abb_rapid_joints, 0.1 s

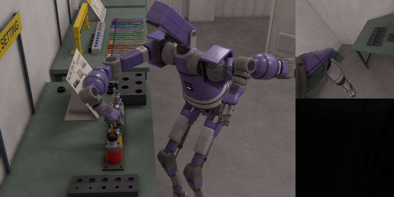R joints 117 13 -86 45 116 -103 -72, 539 -73 158, -24 -29 -92, -43 89 -17, 45, tips 15 18 124, 24 77 125, 6 78 125, -10 40 63. L joints 103 117 -47 128 98 -74 27, 335 429 322, 0 0 -100, -99 -17 0, 96, tips 15 12 123, 21 -106 124, 4 -106 125, -13 -107 122. Torso joints 385. Base. Camera 1569 1148 1217, -62 -60 -50, -69 73 -1
T_ROB_R: MoveAbsJ [116.8,12.7,-86.2,45.0,116.3,-102.9,-71.5], vmax, fine, tool0;
T_ROB_R: g_MoveTo 44.6;
T_ROB_R: Set_thumb [15.1,17.8,124.0];
T_ROB_R: Set_index [23.9,76.8,125.4];
T_ROB_R: Set_middle [6.1,77.8,124.9];
T_ROB_R: Set_ring [-9.8,40.2,63.3];
T_ROB_L: MoveAbsJ [103.4,117.3,-47.0,127.7,97.7,-73.6,26.6], vmax, fine, tool0;
T_ROB_L: g_MoveTo 96.0;
T_ROB_L: Set_thumb [15.1,12.0,123.1];
T_ROB_L: Set_index [21.1,-105.7,124.2];
T_ROB_L: Set_middle [4.0,-106.2,125.3];
T_ROB_L: Set_ring [-12.5,-106.9,121.5];
Set_torso [384.8];
Set_base [0.0,0.0,0.0];

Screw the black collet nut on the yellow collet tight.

T_ROB_R: MoveAbsJ [116.7,13.1,-86.1,45.7,116.3,-102.4,-70.4], vmax, fine, tool0;
T_ROB_R: g_MoveTo 29.6;
T_ROB_R: Set_thumb [16.1,36.6,121.0];
T_ROB_R: Set_index [22.8,65.9,123.9];
T_ROB_R: Set_middle [6.0,66.8,122.9];
T_ROB_R: Set_ring [-9.8,40.2,61.3];
Set_base [0.1,0.2,0.0];
